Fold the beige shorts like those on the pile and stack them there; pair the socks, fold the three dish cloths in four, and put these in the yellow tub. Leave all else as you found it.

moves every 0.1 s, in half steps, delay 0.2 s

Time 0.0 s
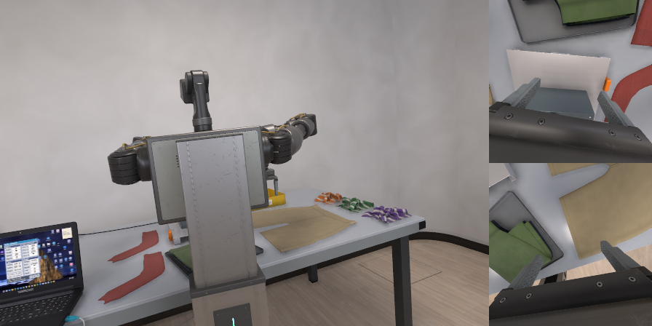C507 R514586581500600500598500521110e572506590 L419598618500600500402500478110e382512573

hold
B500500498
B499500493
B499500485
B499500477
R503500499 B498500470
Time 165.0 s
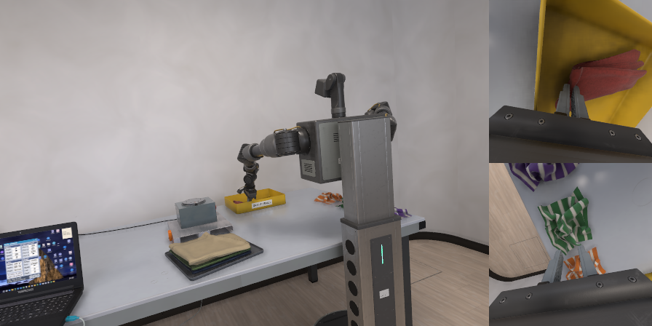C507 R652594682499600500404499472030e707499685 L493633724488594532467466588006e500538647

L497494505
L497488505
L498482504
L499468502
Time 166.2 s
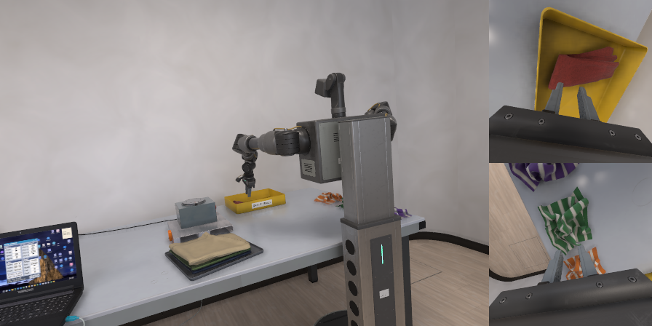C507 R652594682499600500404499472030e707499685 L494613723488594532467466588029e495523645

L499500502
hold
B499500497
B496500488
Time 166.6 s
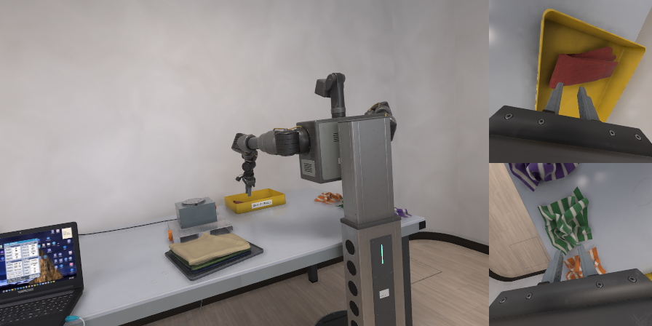C507 R652594682499600500404499472030e707499685 L494613723488594532467466588029e494522645

B491500475
R503500497 L504498500 B487500461
B483501449
R506500496 L507496499 B479501437
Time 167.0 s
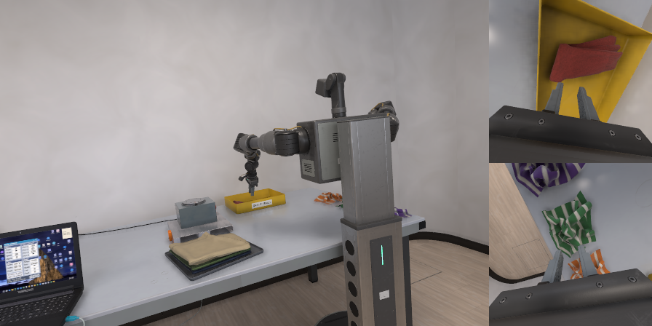C507 R658594678500600500403500476030e712499680 L501613726490594532471466589029e497522647

B476502430
B474502425
L501498498 B473502423
B472502422
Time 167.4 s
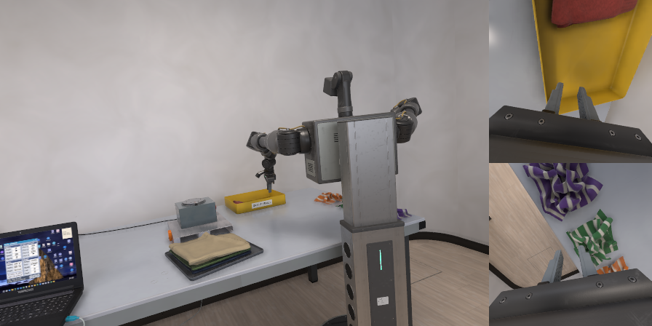C507 R680594658499600500400499495030e732499652 L536613735496594534488466593029e515522658

B473502422
R501498498 B475502427
B476502432
B480501443
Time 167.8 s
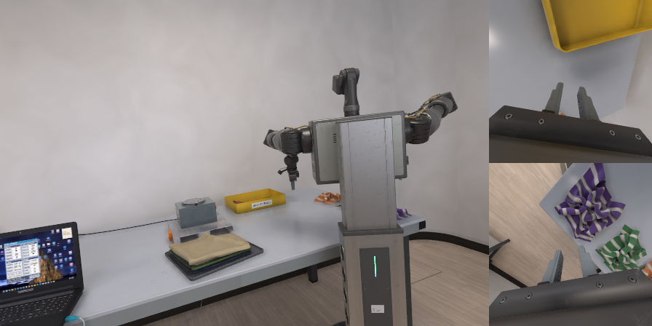C507 R701594629499600501401499517030e750499612 L577613736503594534509466594029e540522666

B484501454
R496500505 L495502502 B488501465
B492500478
L497502503
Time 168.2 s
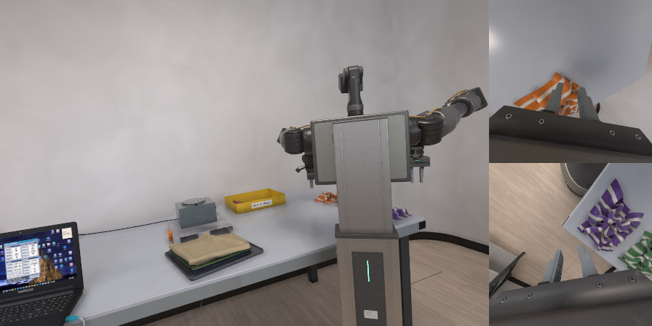C507 R712594606499600501405499532030e758499579 L607612732509594533524466591029e560522668

R497500503 L495500502
hold
hold
hold
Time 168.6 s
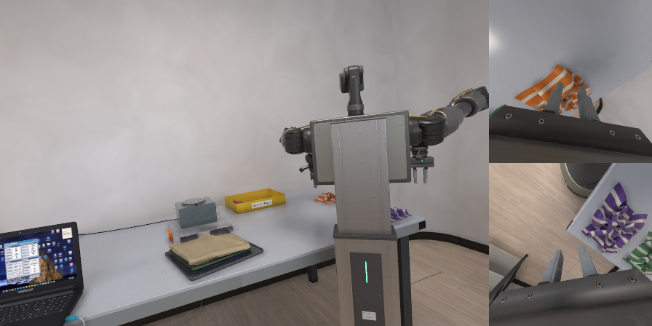C507 R712594603500600501406499535030e758499572 L610613731510594533526466590029e564522668

hold
hold
hold
R497500503500500500495 L499500497500500500497
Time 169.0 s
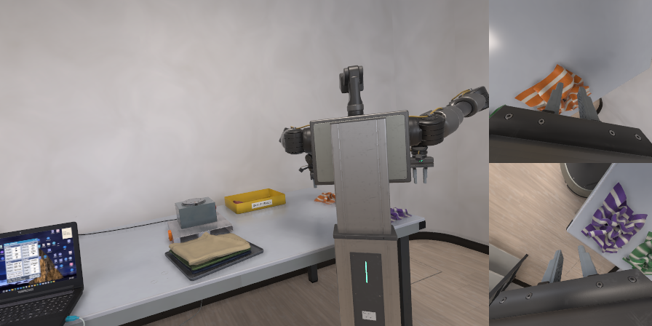C507 R712594602500600501406499535030e758499572 L610613731510594533526466590029e563522668

R482500516500494500500 L497500479499506502500
R465502532500488500500 L495500458496512505500
R445504552500480500500 L493502435492518507500
R432506566500476500500 L492502423491522509500
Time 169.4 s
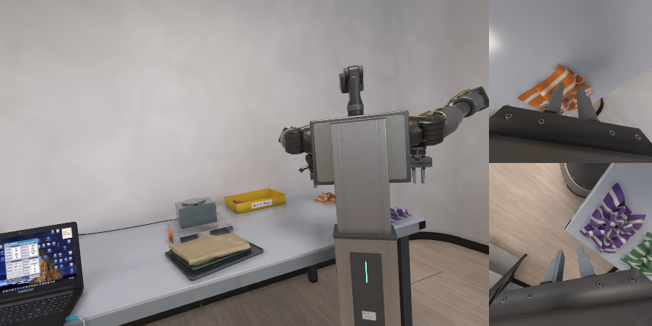C507 R709594606499600501405499531025e756499576 L610613727510594532530467589026e561521668

R426510569500474500500 L495504416490524508500
R428512566500474500500e430502580 L499502420490524508500
R431514563500472500500 L502504424490526508500
R433516559500472500500 L504504429490526511500e503486499
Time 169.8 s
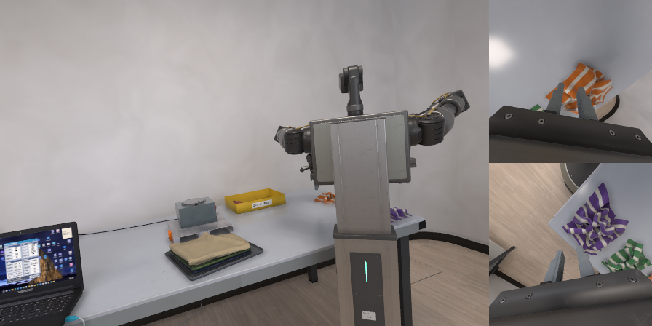C507 R697596617500600500401500517025e747499589 L609613713509596525544474586026e556518669

R435520556502474501500 L503506435490526511500e512486499
R437520555503474499500 L506504443489524510500
R440522549501474498500 L506506450489524510500
R441520547500472500500 L507504457490526508500
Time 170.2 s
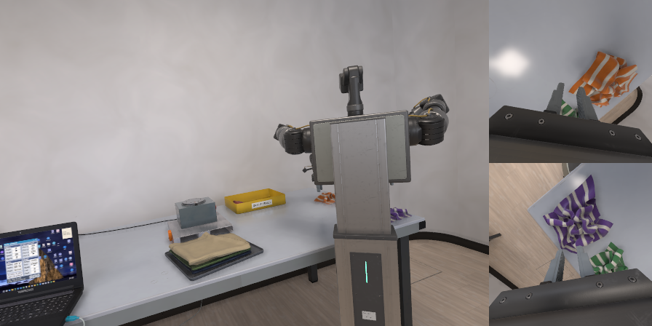C507 R683599629500600500400500498025e733501602 L610614699506598518560482578026e556515668

R440524543500472500500 L508506464492528507500
R444524540502470501500 L512506470492530507500
R444528536502468501500 L526508477493534506500
R445530534502468501500e438516529 L542508484491536505500
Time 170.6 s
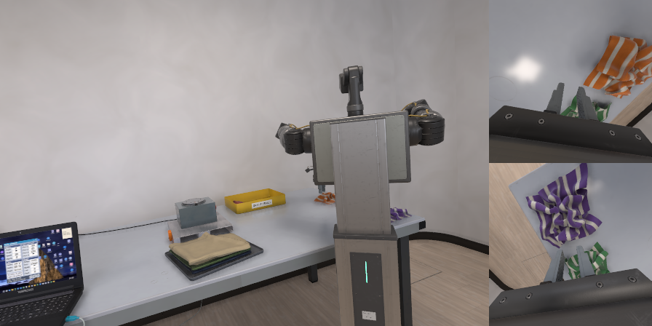C507 R670605639500600499403500475025e716506613 L612615690502599510576492564026e560514668

R445534532500468500500 L558512489492536503500
R447538528500466500500 L565514493492536503500
R454544527502466501500 L563518496494538504500
R460546525502468501500 L561520502495536502500
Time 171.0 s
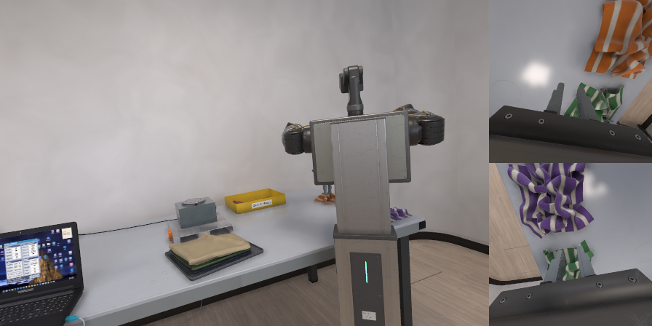C507 R660610645500600499410500456025e706509618 L620617688502600505589496546026e568515668

R468556522502474501500 L550530501495530502500
R474562519502480501500 L539538502497520501500
R484560515 L524542505497512501500e535546487
R490546511 L514540504500504500500e519540491
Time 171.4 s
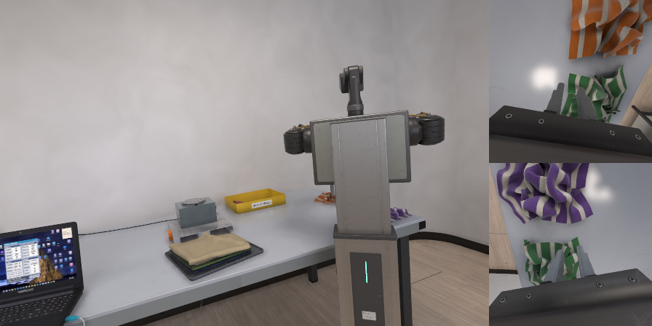C507 R652621650500600500421500439025e696516621 L632622688500600500597500524026e582519665

R496526505 L506526501
hold
R499500497500500500500 L499500497
hold
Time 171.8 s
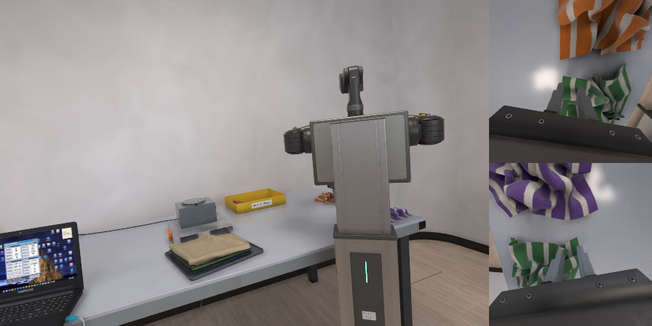C507 R650629652500600500423500437025e691524622 L634629689500600500598500521026e588527663

hold
R500500500500508500497
R498500499500518500500
R495500496500528500500
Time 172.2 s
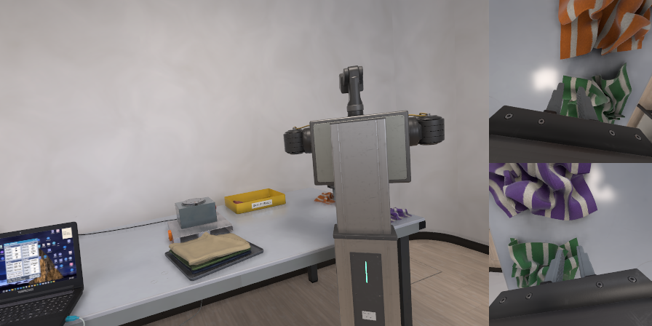C507 R650629652500600500423500437025e691524622 L634629689500600500598500521026e588527663

R495500497500534500500
R495500497500536500500
R494500499500536500500
R495500497500538500500
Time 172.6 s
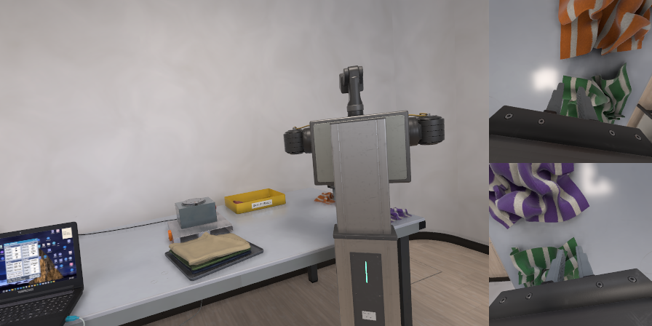C507 R649629651500600500412500453022e692525622 L634629689500600500598500521026e588527663

R495500497500538500500
R496498498500538500500
R496500498500536500500
R496500498500536500500
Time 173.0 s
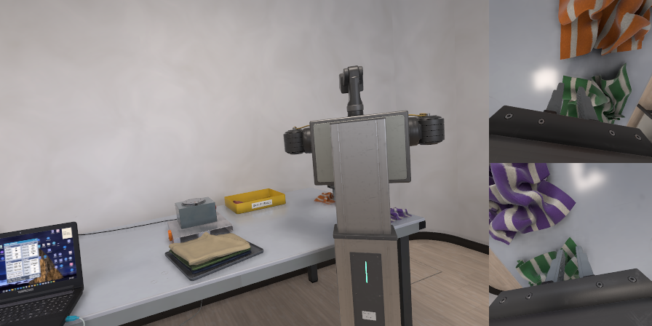C507 R648629651500600500402500481022e692528622 L634629689500600500598500521026e588527663

R496500498500538500500
R496500498501538498500
R498500499501538498500
R496500498500536500500e497506501
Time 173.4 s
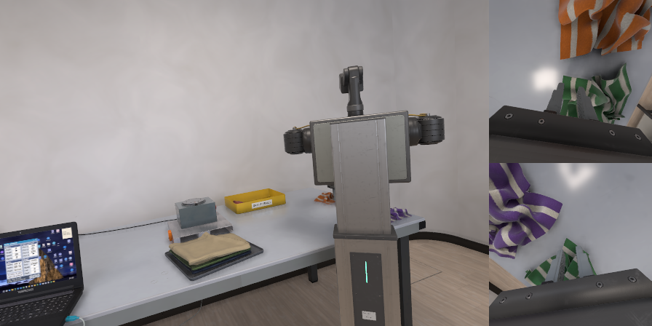C507 R648629651500600500400500507022e693530622 L634629689500600500598500521026e588527663

R498498499500536500500
R498500499500536500500
R500500500500538500500
R500502500500538500500
